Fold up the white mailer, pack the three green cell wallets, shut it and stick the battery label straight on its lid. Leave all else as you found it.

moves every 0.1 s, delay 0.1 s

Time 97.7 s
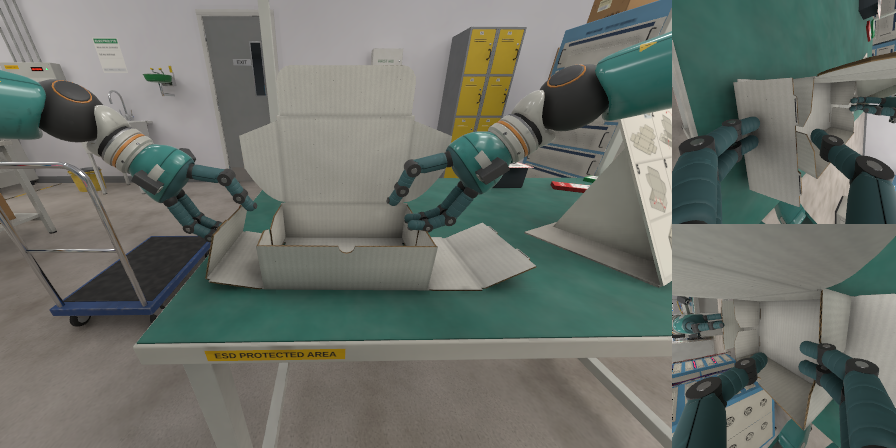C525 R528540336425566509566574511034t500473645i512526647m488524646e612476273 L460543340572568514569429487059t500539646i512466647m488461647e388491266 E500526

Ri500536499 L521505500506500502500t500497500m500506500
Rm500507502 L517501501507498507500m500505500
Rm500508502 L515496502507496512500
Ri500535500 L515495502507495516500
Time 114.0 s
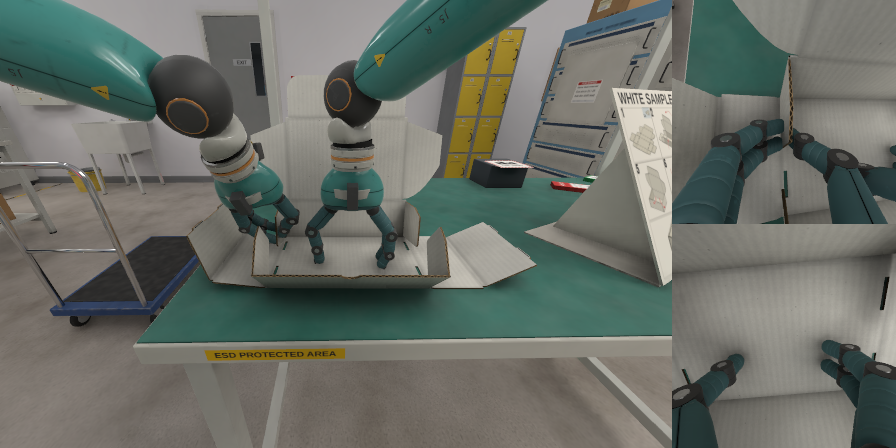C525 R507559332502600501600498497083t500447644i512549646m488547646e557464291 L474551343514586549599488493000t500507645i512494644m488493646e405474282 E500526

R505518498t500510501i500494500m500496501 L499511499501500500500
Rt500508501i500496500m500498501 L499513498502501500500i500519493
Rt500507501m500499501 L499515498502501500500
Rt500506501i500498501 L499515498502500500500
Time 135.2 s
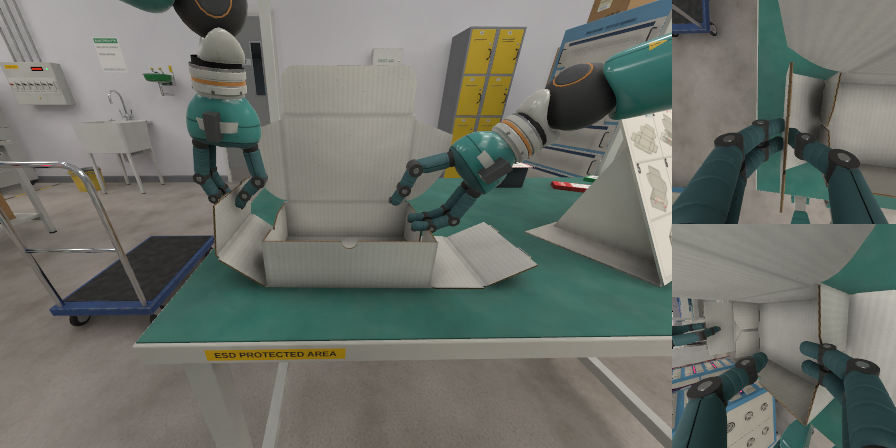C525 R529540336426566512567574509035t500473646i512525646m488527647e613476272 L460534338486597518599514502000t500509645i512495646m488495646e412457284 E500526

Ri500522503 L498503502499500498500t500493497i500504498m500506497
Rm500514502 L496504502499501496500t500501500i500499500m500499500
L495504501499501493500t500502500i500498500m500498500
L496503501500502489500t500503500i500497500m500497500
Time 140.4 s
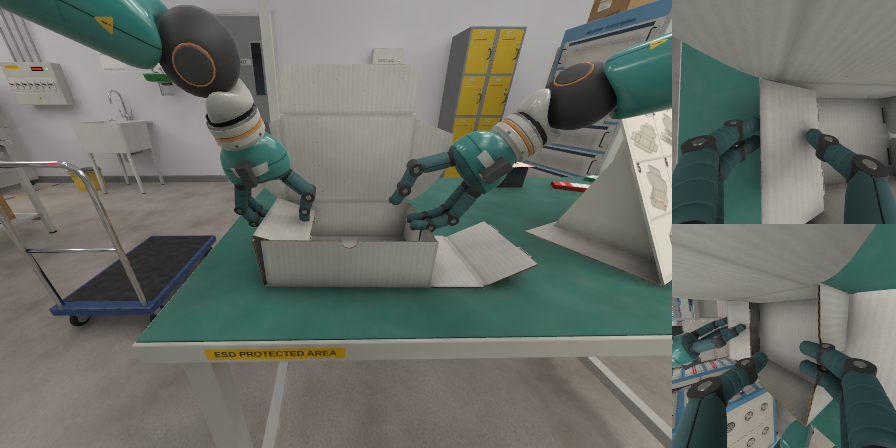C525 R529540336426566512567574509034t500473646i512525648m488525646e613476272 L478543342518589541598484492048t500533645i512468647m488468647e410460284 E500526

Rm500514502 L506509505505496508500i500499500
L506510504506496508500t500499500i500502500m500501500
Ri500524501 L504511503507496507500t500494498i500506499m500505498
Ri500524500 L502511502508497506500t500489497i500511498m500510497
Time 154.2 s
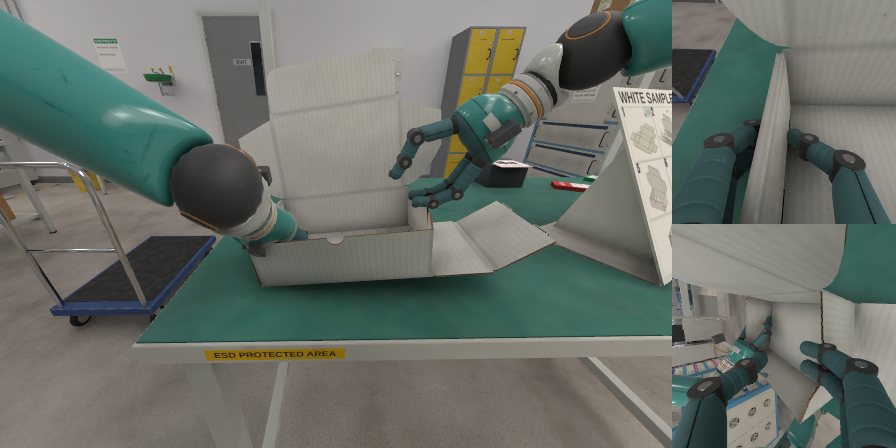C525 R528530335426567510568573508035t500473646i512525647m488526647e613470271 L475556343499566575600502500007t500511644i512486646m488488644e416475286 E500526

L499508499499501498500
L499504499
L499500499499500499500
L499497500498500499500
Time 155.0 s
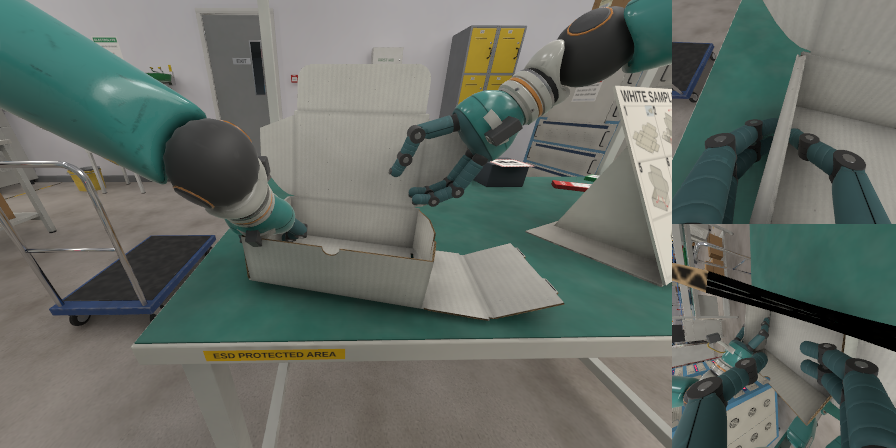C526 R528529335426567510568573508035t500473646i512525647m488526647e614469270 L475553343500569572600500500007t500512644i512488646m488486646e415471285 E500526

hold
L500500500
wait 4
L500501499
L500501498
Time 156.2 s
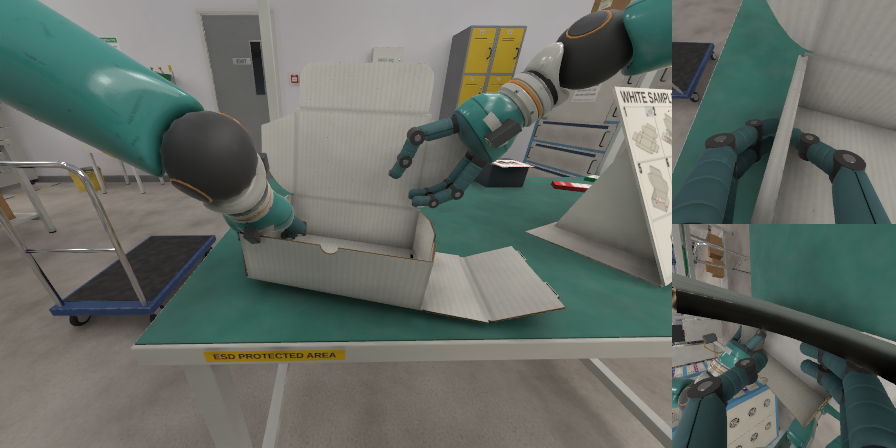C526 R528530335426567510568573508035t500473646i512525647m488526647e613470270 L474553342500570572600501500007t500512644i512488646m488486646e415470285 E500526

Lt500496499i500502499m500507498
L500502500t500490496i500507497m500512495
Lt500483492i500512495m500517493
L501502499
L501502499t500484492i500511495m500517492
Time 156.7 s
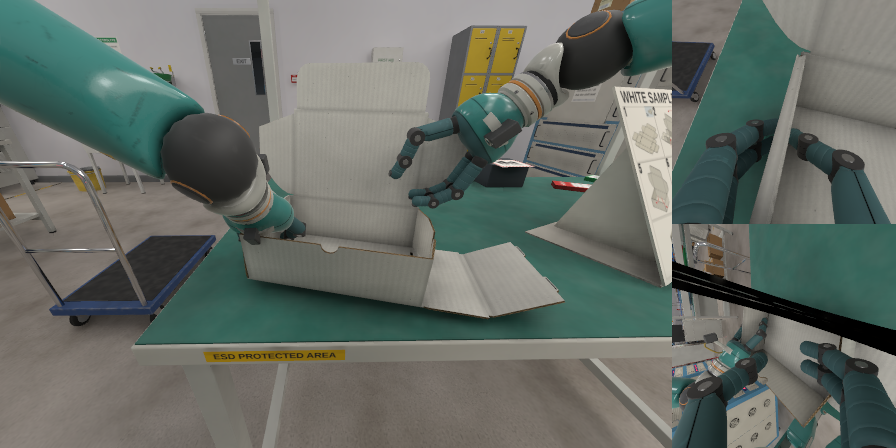C526 R528530335426567510568573508035t500473646i512525647m488526647e613470270 L474553342500570572600501500004t500510644i512490645m488487646e415471285 E500526

L500504500t500484492
L500505500m500518492
L500505500
L500504500
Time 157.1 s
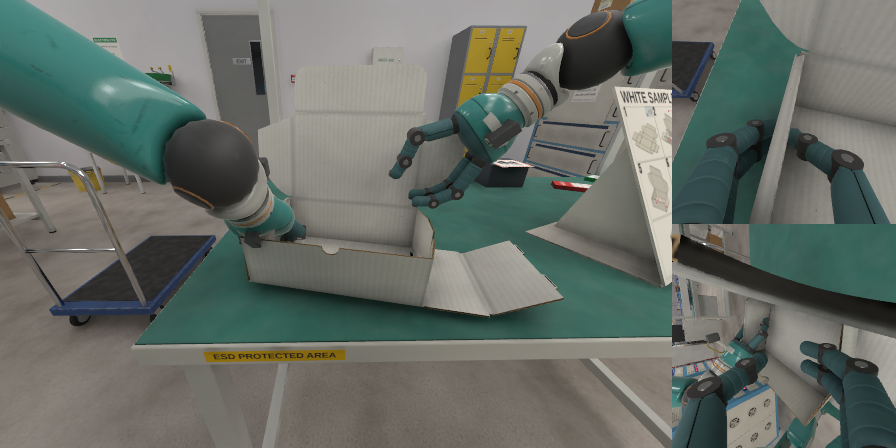C526 R528530335426567510568573508035t500473646i512525647m488526647e613470270 L475555342500570572600501500004t500510644i512490645m488488646e416472285 E500526

L500504500
L500504499
L500503499
hold
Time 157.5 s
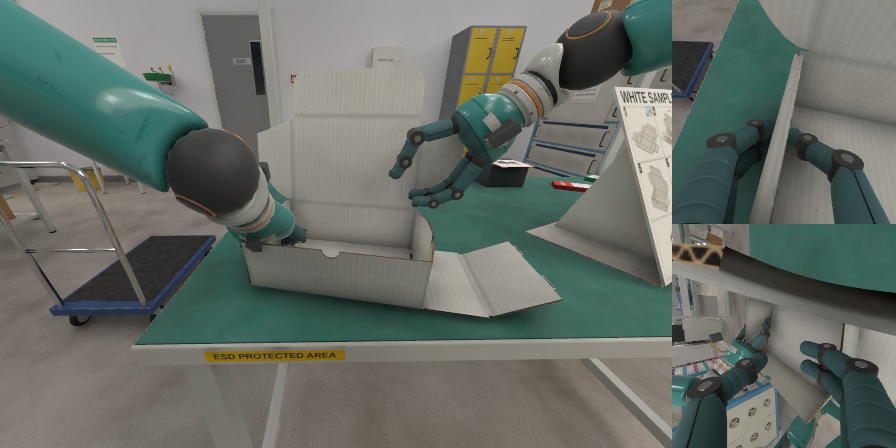C526 R528530335426567510568573508035t500473646i512525647m488526647e613470271 L474556342500569572600501500004t500510644i512490645m488488646e416473285 E500526

hold
R499504491500505500500 L500502500497504500500
R498507481500509501500 L499501500495508500500
R499508477500510501500 L499501500494510500500
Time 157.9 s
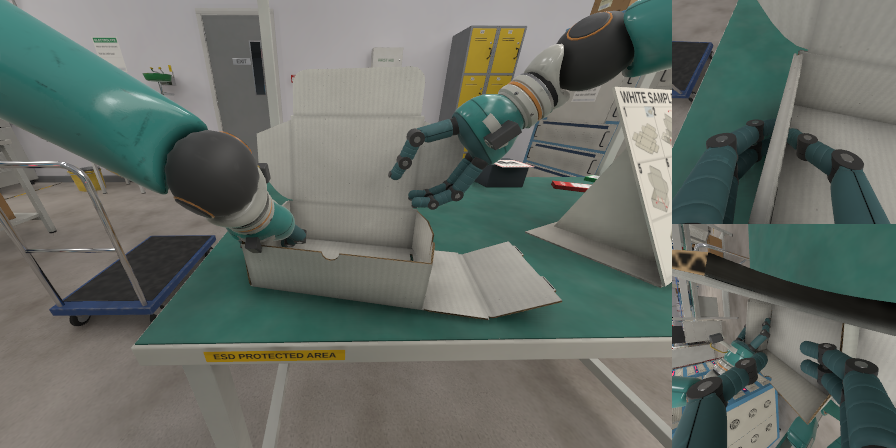C526 R528531333427567513568573505035t500473646i512525647m488526647e616468268 L475556342502571571600501496004t500510644i512490645m488488646e414472285 E500526

R499507479500509501500e511487489 L499501500495509500500
R499504487500506501500 L499501500497506500500
Li500510497
L500501500
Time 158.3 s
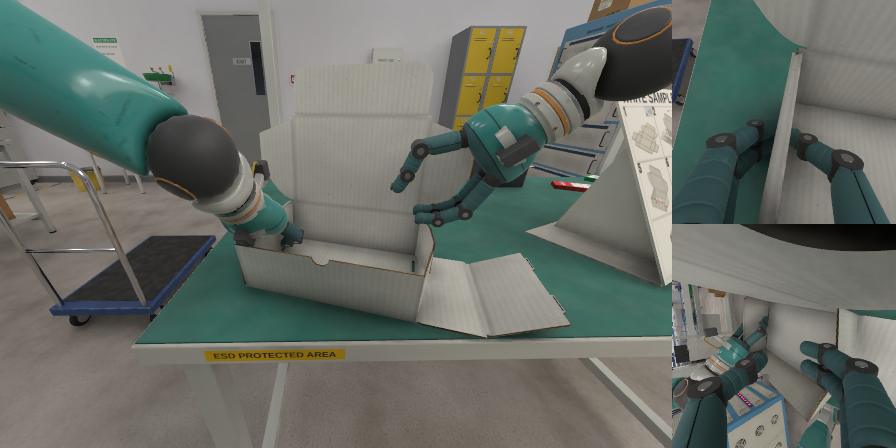C526 R527532326428566522567574498035t500473646i512525647m488526647e619464265 L474556342509574566599501486004t500510644i512490644m488488646e412469284 E500526

hold
hold
R499500500 L500500500499499499500
L500499500499498500500
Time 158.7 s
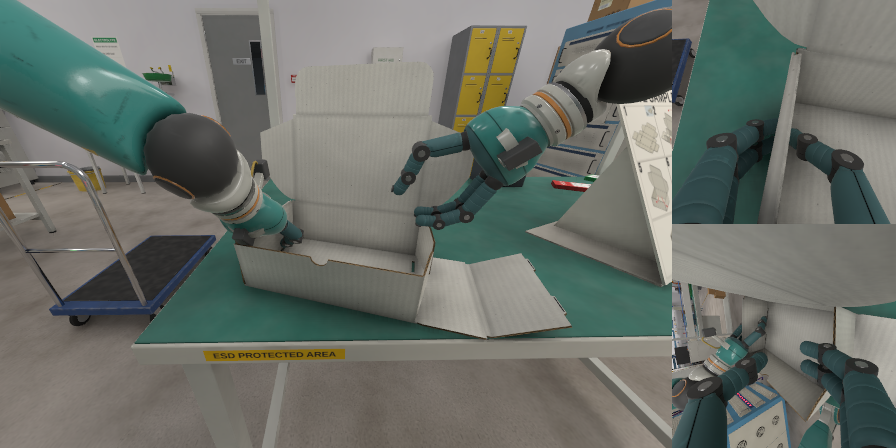C526 R527533326428566522567574497035t500473646i512525647m488526647e619464265 L474556342509574566599501486004t500510644i512490645m488488646e412469284 E500526

L500499500500496500500
L501498500500494500500t500486493i500508497m500517492
L501499500500492500500t500489495i500505498m500515493
L501499501500491500500i500505499m500514494e511499504
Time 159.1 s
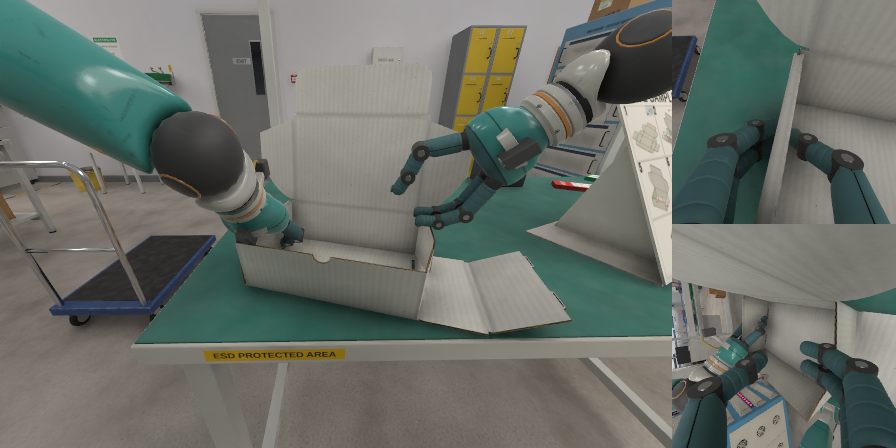C526 R527533326428566521567574497035t500473646i512525647m488526647e619464265 L475555342505575567600501493004t500510644i512490645m488488646e414470285 E500526

L501499501500490500500t500487494i500506498m500516493
L501499501500490500500t500489495i500505498m500515493
L501500500499492500500t500487494i500507497m500516492
L501500500500493500500t500485493i500508497m500517492
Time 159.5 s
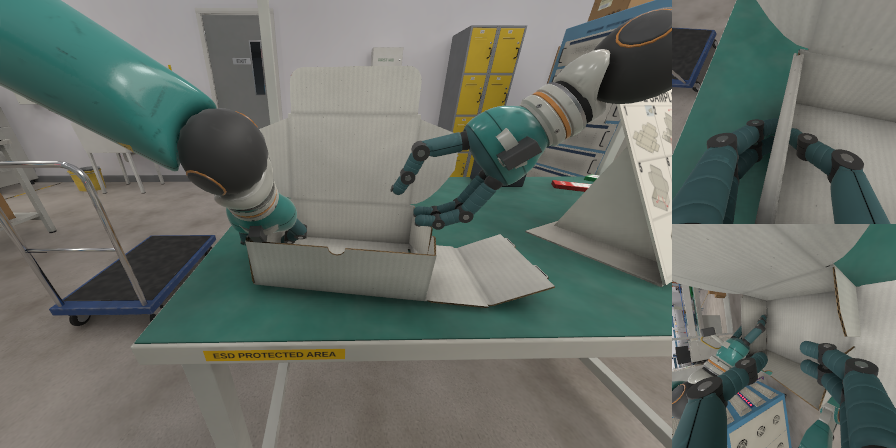C526 R527533326428566521567575497035t500473646i512525647m488526647e619464265 L475555342495575566600501507004t500510644i512490645m488488646e419470287 E500526

L500500500500495500500t500484492i500510497m500519491
L501501499500497499500
L500501500t500483491m500520490
L500501500500499500500
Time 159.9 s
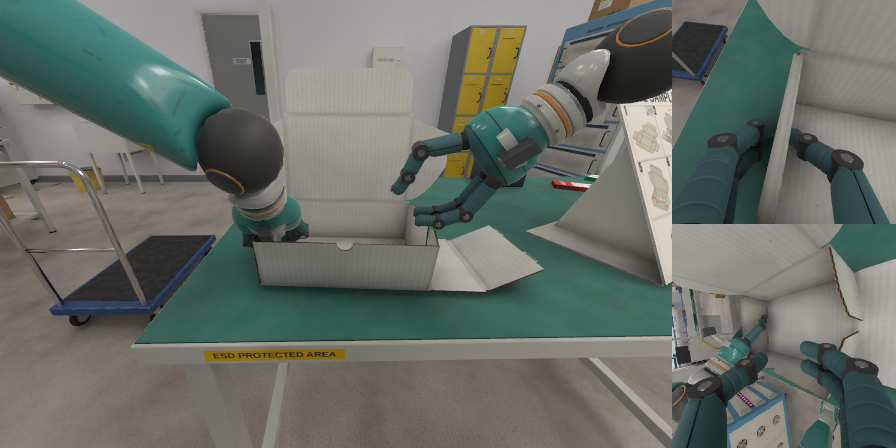C526 R527533326428566521567575498035t500473646i512525647m488526647e619464265 L475555342491575566599500513004t500510644i512490645m488488646e420471287 E500526

L500500500
hold
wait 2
L500499500
hold
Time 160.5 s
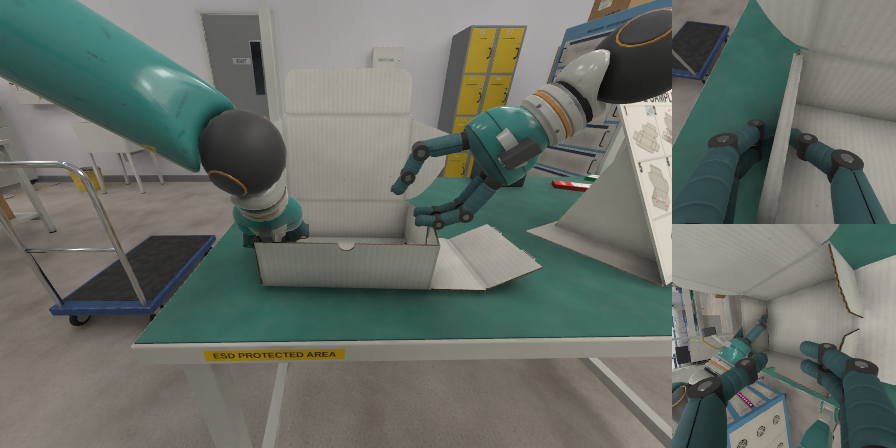C526 R527533326428566521567574497035t500473646i512525647m488526647e619464265 L475555342490575566599501514004t500510644i512490645m488488646e420471287 E500526

L500499501
hold
L500499500
hold
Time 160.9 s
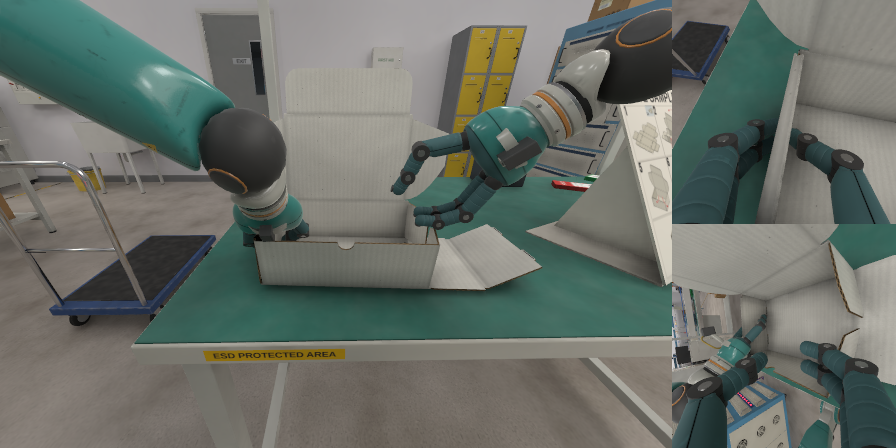C526 R527533326428566521567575497035t500473646i512525647m488526647e619464265 L475555343490575566599501514004t500510644i512490645m488488646e420471287 E500526

R502501506500497500500
R505503517500492500500 L500501500
R506506522499489501500
R505508519499490501500
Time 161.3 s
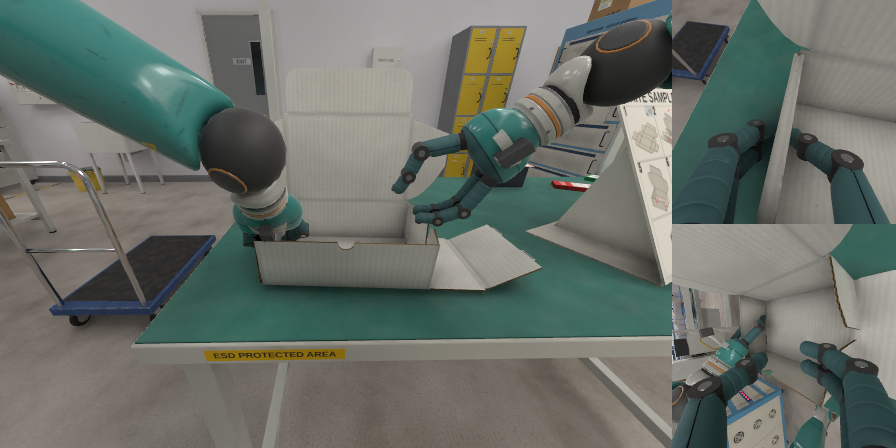C526 R529534331426565514566575504035t500473646i512525647m488526647e617471268 L475555342490575566599501514004t500510644i512490645m488488646e420471287 E500526

R503511512500494501500 L500500500
R502513506501497500500
R501513502 L500501499
R500510501
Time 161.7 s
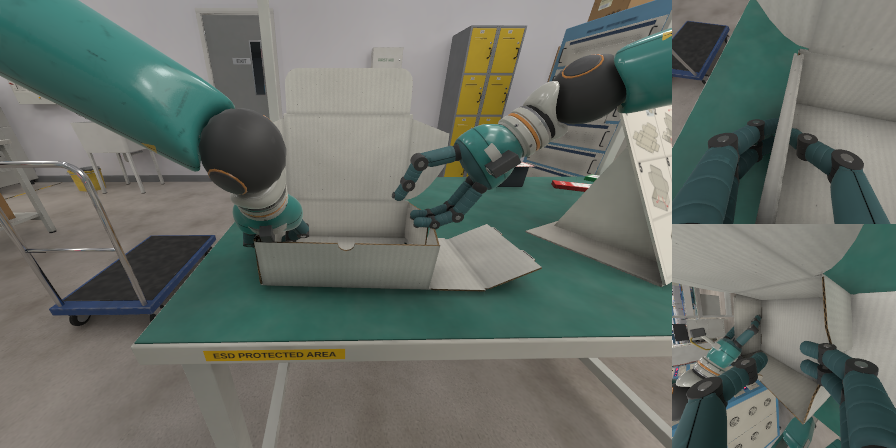C526 R530539335425565509566575508034t500473646i512524647m488525647e614476270 L475555343490574566599501514004t500510644i512491645m488488646e420471287 E500526

R500508500
hold
Ri500506501m500504501
Ri500507501m500506501
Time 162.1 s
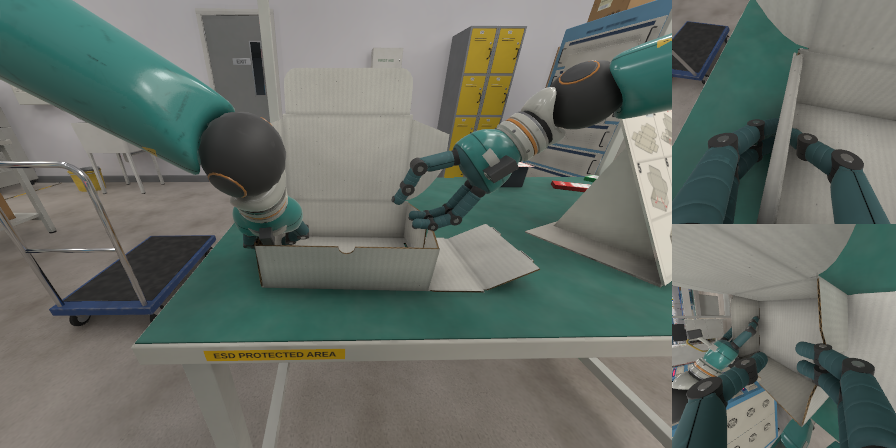C526 R530540335425566510566574508030t500473646i512520646m488521646e614476270 L475556342491574566599500514004t500510644i512490645m488488646e420472287 E500526

Ri500509502
R499506499m500507501 L500500501500501500500t500487494i500505498m500518491
R499507499i500510502m500508501 L500500501499503500500t500490496i500503499m500515493
R500508499i500511501m500509501 L500499501499505500500t500492497i500501500m500513494
R500510499499501501500i500512501 L499499501499506499500t500494498i500501500m500511495
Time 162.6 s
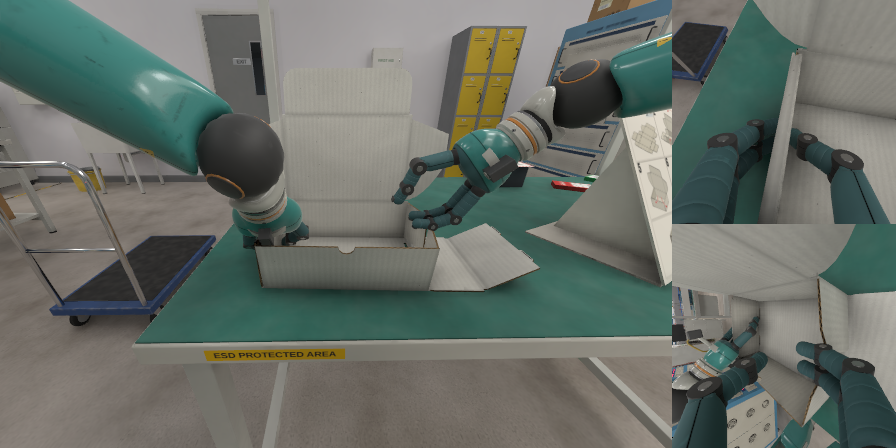C526 R530540335425566510566574508031t500473646i512521646m488522646e614476270 L475556343492575566599501511005t500510644i512490646m488488646e419471287 E500526

Ri500512501m500509501 L499499502499506499500t500498499i500500501m500507497
R499511498i500513502m500509501 L499500502499506500500i500501500m500506498
R499512498499500501500i500514502m500510501 L499500502500506500500
R499513498i500515502 L499500502500506499500i500502499
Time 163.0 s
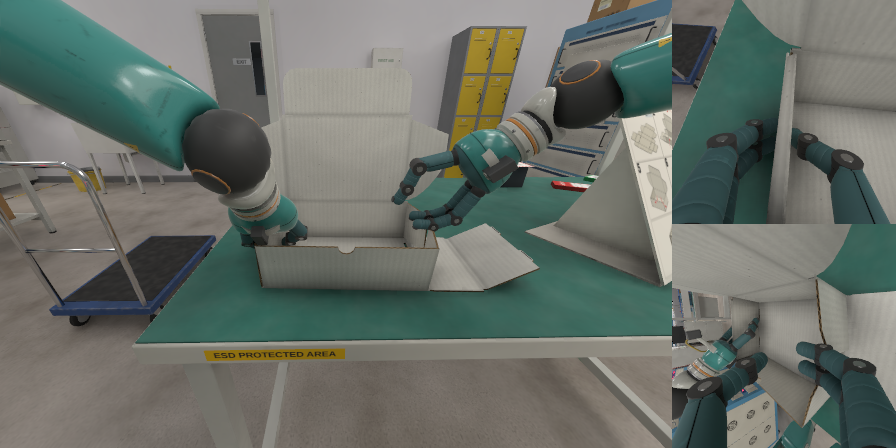C525 R530540335425566511567574508032t500473646i512521646m488523646e614476270 L475556343498576565600501503006t500511645i512488647m488488646e417470286 E500526

Ri500516502m500511502 L499500502500504499500t500496499i500503499m500507498
R499513497i500517502 Lt500497499m500506498
Ri500518502m500512502 Li500502499m500504498
Rm500512502 Lt500497499
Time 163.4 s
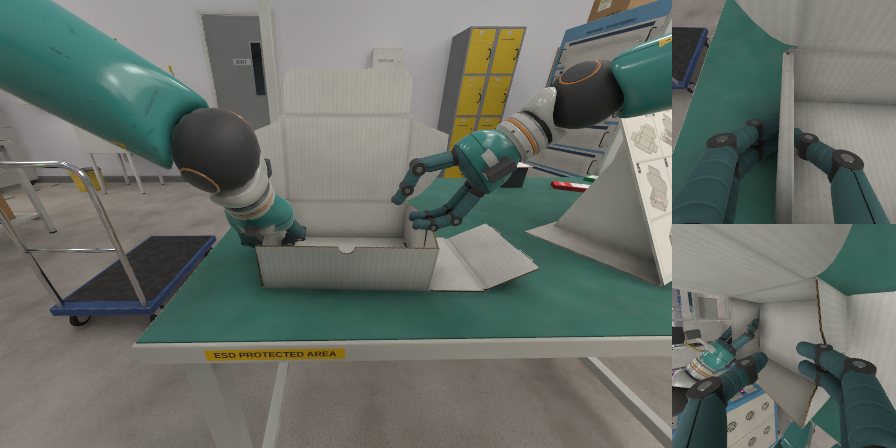C525 R530540335426566512567574508032t500473646i512522646m488523646e614476270 L474556343501576565600500498006t500512645i512488646m488489646e416470286 E500526

Ri500518503m500512502
Ri500518503m500513502 Lm500504499
Ri500519502
L500500504
Rm500512502
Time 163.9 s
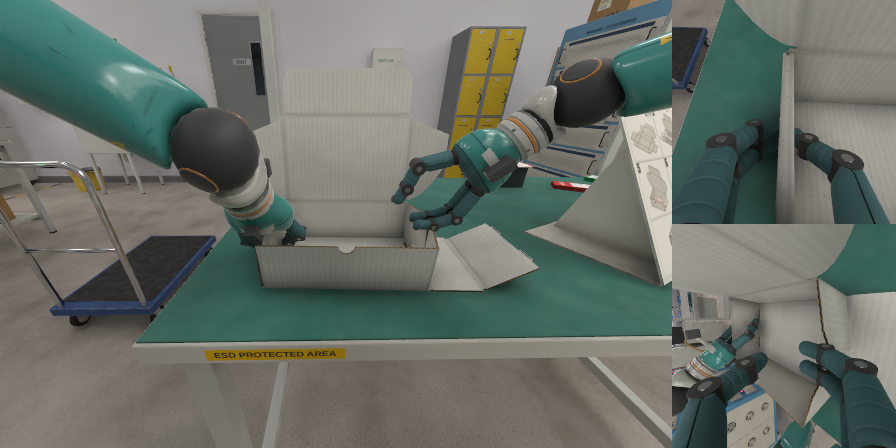C525 R530539335426566512567574508034t500473646i512525647m488525646e614476270 L474556343501576565600500498006t500512645i512488646m488489646e416470286 E500526

L500500504
R499515498498500502500m500512502
Lt500496499m500505498
Lt500495498i500503499
hold
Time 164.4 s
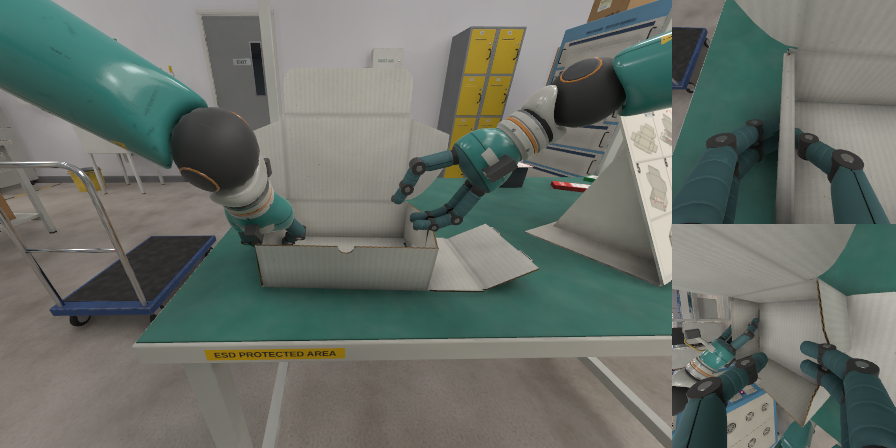C525 R530539335426566512567574507035t500473646i512526647m488526647e614475271 L474555343501576565600500498006t500511645i512488646m488489646e416470286 E500526

Lm500506498
hold
Ri500515501
R499514498
Rm500511501
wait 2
L500502502503501500500
Ri500514501m500510501 L500502502506501499500
R499515498 L500503501508501499500t500497499i500502500m500505498
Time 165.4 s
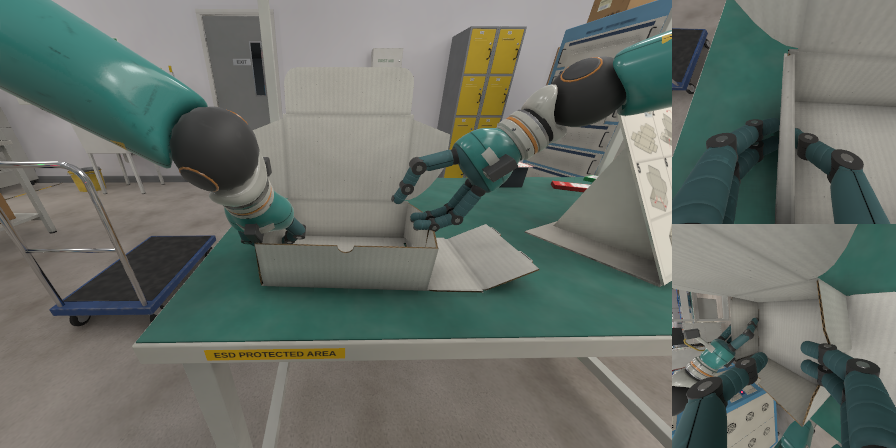C525 R530539335426566512567574507036t500473646i512526647m488526647e614475270 L474555344502574567600500497006t500511645i512488646m488489646e415470286 E500526

L500503500508500500500m500504499
R499515498 L500506499507500500500m500504498
Ri500513502 L501509499t500496498i500503499m500505498e501510500
Rm500509502 L500511498505500500500e502510500
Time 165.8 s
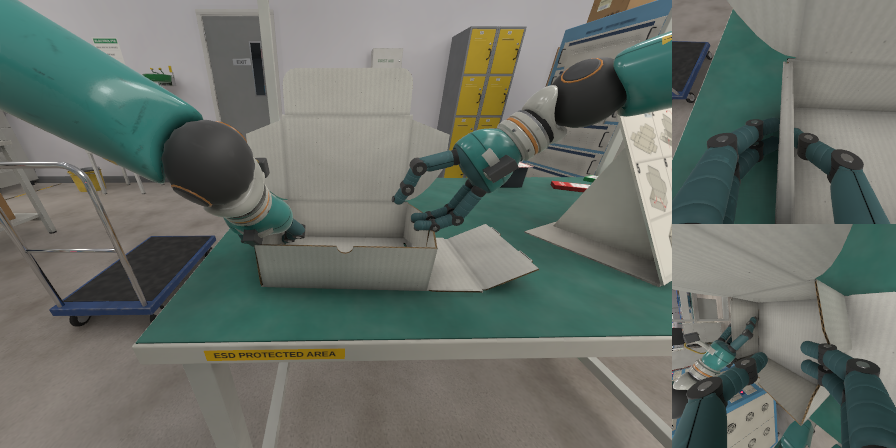C525 R530540335426566512567574507036t500473646i512526647m488527647e614475270 L474554344502569572600500497006t500512645i512488647m488489646e414472286 E500526

L500513498
Rm500508501 L500514498505500500500t500495498i500504498m500505499
Ri500512501 L500515498
L500515498
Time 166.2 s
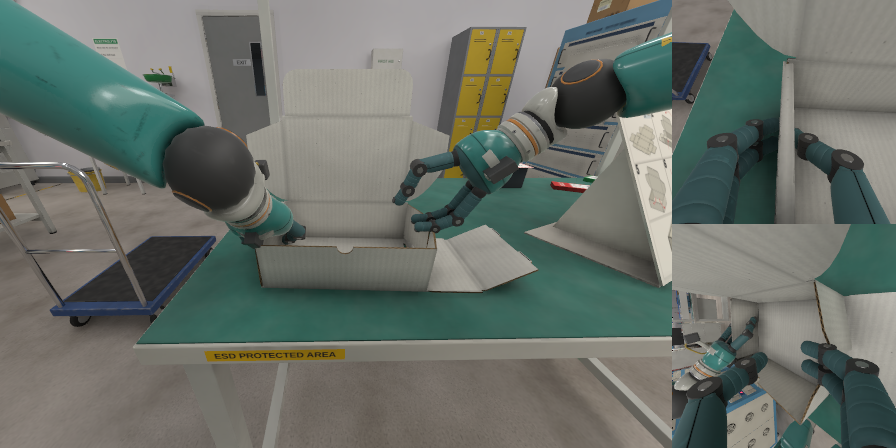C525 R530540335426566512567573507036t500473646i512526647m488527647e614476271 L474555344502569572600499498006t500511645i512488646m488488646e415472286 E500526

Rm500508501
Ri500512501 L500515498506501500500
hold
hold
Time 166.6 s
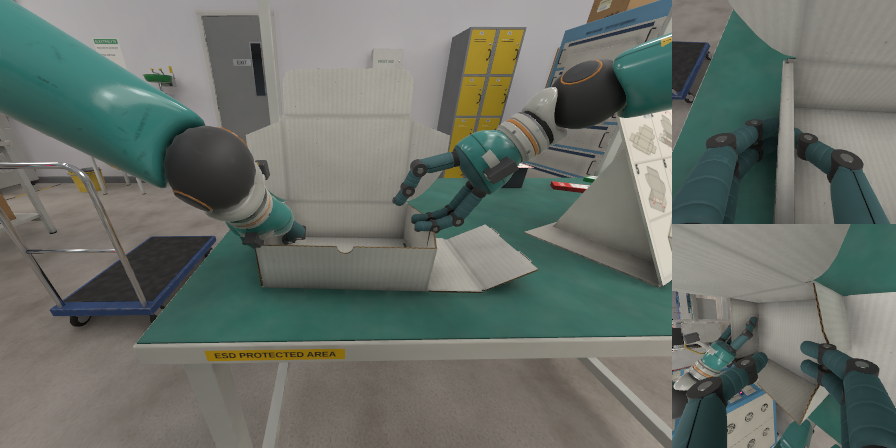C525 R531540336426567513568573507036t500473646i512526647m488526647e614476271 L474555344502569572600499498006t500511645i512488646m488488647e415472286 E500526

Rm500507502
R496514497i500511501
R497513497m500507501 L499514497505500501500t500497499i500503499m500504499
R498510496498500500500 L500509496503500501500t500499500i500501500m500501500
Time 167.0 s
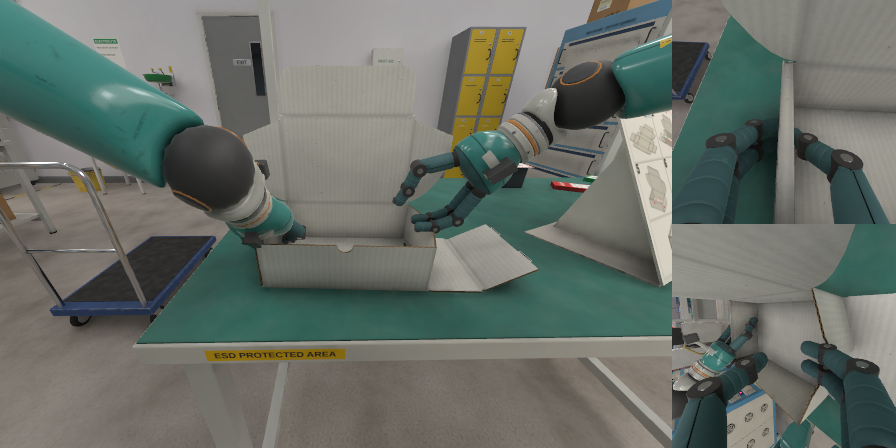C525 R530540336426566513567573508036t500473646i512526647m488526647e614476271 L474555344502569572600499498006t500511645i512488646m488488647e415472286 E500526

R499505496498500499500m500507501 L501504494500501501500t500501500i500499500m500499500
R497497496498500500500i500510501m500506501 L501500494500501500500t500502500i500497500m500498500
R498490497498500500500 L502496496499500500500t500504500i500497500m500497500
R506487501499500497500i500503500m500501500 L502494497495500501500t500505500i500496500m500496500
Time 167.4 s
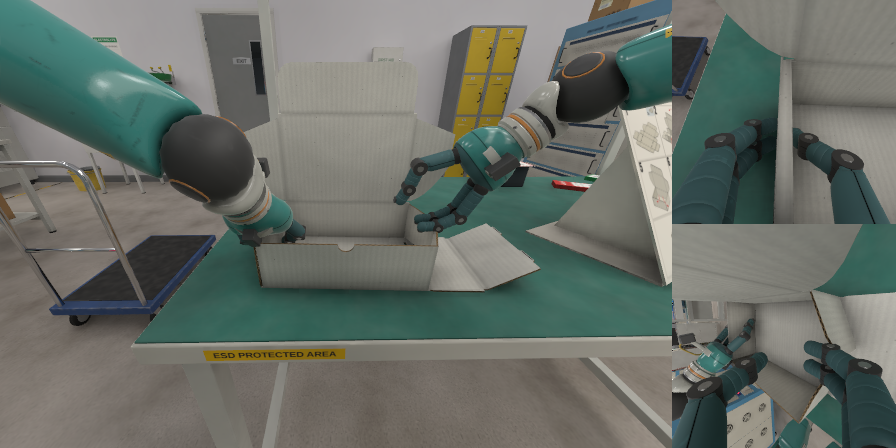C526 R530539334428569512570571507042t500473646i512534648m488531648e614472270 L475554342502572569600500497010t500513645i512486647m488486647e414470285 E500526

R517490503499501492500i500493499m500496499 L502495497491500501500t500513500i500488500m500488500
R524500504499502488500i500491499m500494499 L502498497488499501500t500520500i500480500m500481499
R525509505499502486500i500492499 L502500497486499502500t500521500i500480500m500480499
R518522504499502487500i500495499 L503501497485499503500
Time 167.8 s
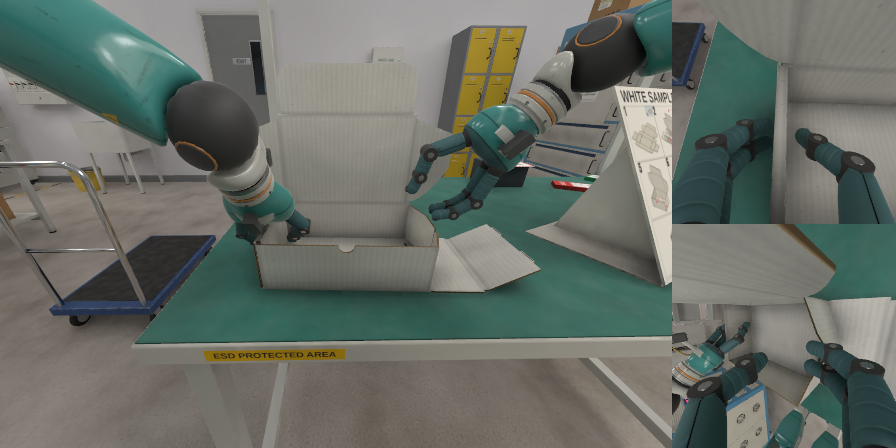C526 R538536336438578512579562505038t500473646i512529647m488528647e614466270 L475552341501581558600501498040t500528645i512472647m488472647e417464286 E500526

R510530502499501490500 L504502497484499503500m500493500
R505531501499501492500 L504503496483499503500
R504525501499501494500e492503507 L504503496484499503500i500499500
R502514500e494500505 L503504495485499503500e515501504
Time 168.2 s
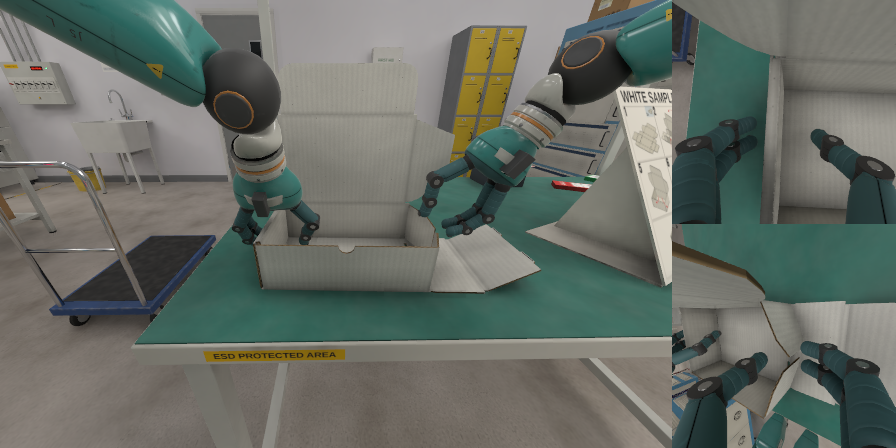C526 R543547337450586512587550503036t500473646i512526646m488526647e611467273 L477552339496593538600504499059t500539645i512462647m488462647e422462287 E500526

R501506500500500499500e498500502 L504506494485499503500e515504504
Re499500500 L504506495487499503500e515507503
L504510495488500502500
L504509496490500502500
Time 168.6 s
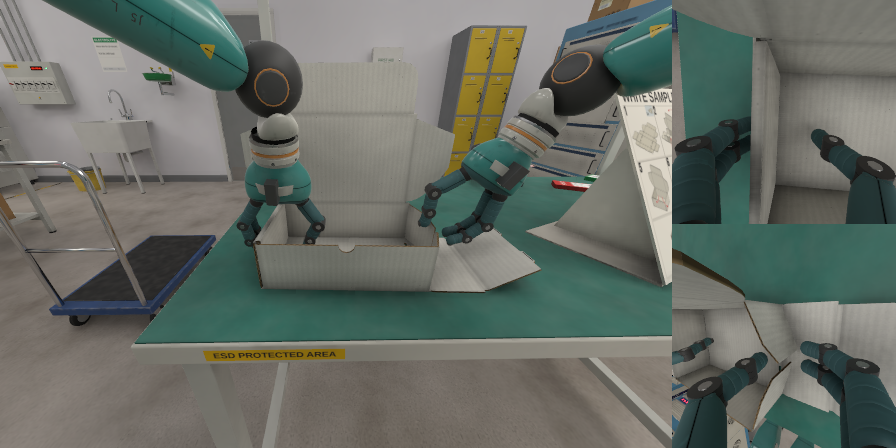C526 R543549337452587512587548503036t500473646i512526646m488526647e610466273 L479554336492598518600508499060t500539645i512462647m488462647e429464289 E500526

L503511495492500503500
L503508497
L501509497
L500509497
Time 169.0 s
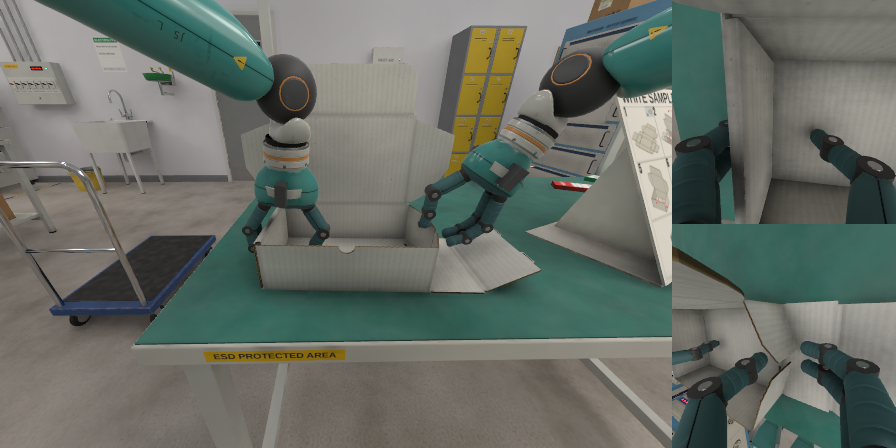C526 R543549337452587513587548503036t500473646i512526646m488526647e610467273 L480556335490599510599510498057t500537645i512462647m488462647e432467289 E500526

Lt500504501
L499508497499500501500t500505502
Lt500506502
Lt500507502
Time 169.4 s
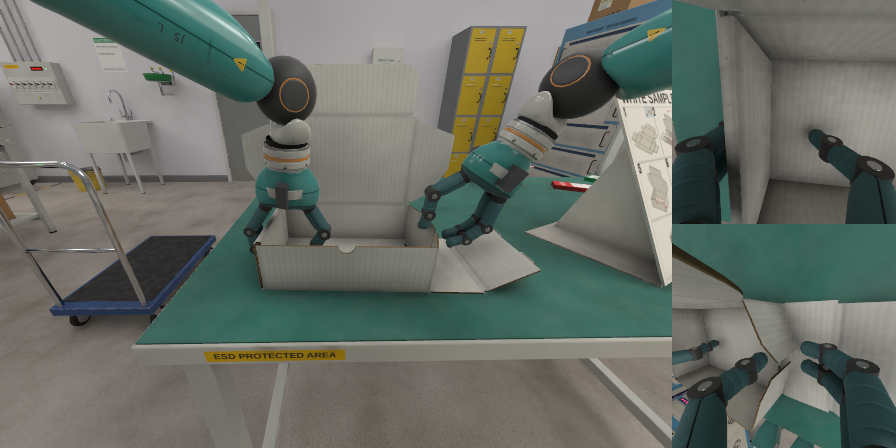C526 R543549337452587512587548503036t500473646i512526646m488526647e610467273 L480556335492599510600509498056t500535645i512462647m488462647e431467289 E500526

hold
R500499501 Lt500508502
hold
Lt500509501
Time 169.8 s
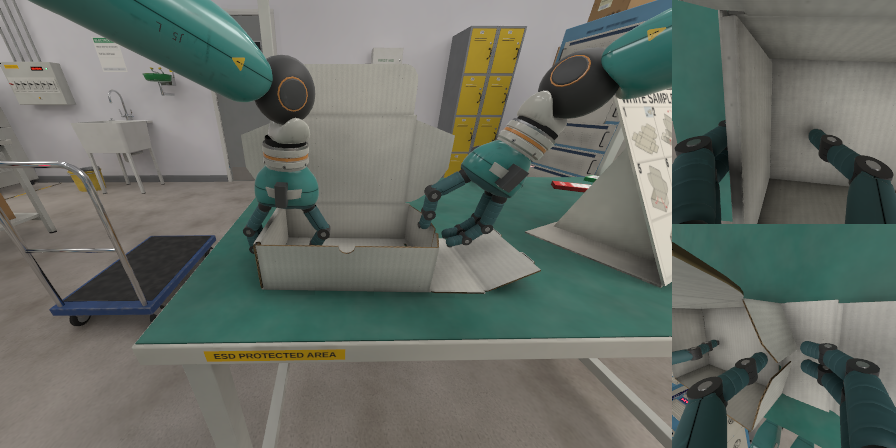C526 R543549337452587512587548503036t500473646i512526646m488526647e610467273 L480556335492599510600508498057t500536645i512462647m488462647e431467289 E500526

Lt500510501
hold
Lt500510501
L500510497t500511501
L500513497
L500514497
L500515497t500512501
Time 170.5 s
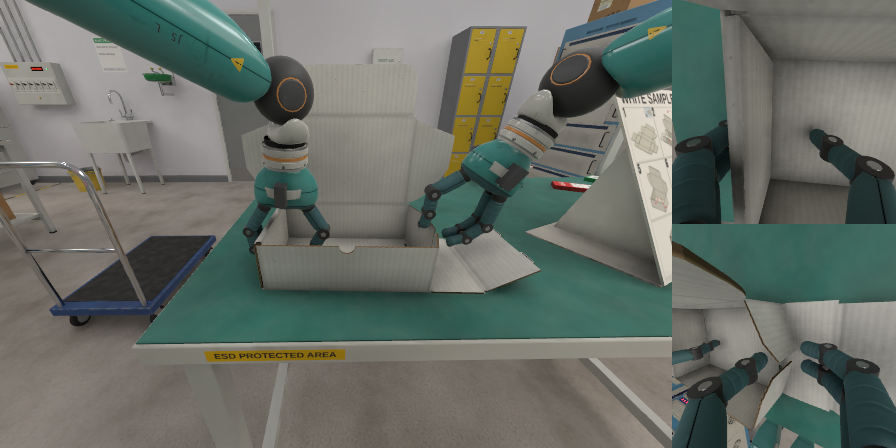C525 R543549337452587512587548503036t500473646i512526646m488526647e610467273 L480556335493599510600508498057t500537645i512462647m488462647e431467290 E500526

hold
L500515497t500513502
L500515497t500514502
Lt500515502
hold
Lt500516502
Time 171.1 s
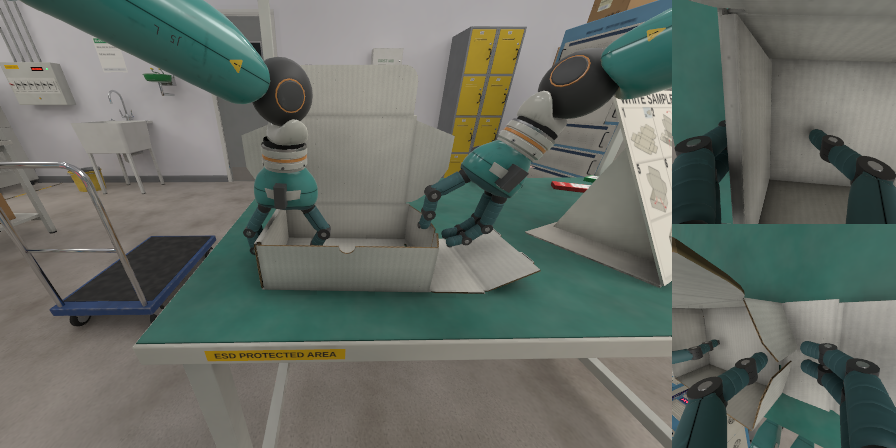C525 R543549337452587512587548503036t500473646i512526646m488526647e610467274 L480556335494599510600507498057t500536644i512462647m488462647e431467290 E500526

hold
R498499503507500500500 Lt500517502
R494497505518500500500
R485496504520500500500 L500515497t500517502
R474497503514499500500 Lt500517502
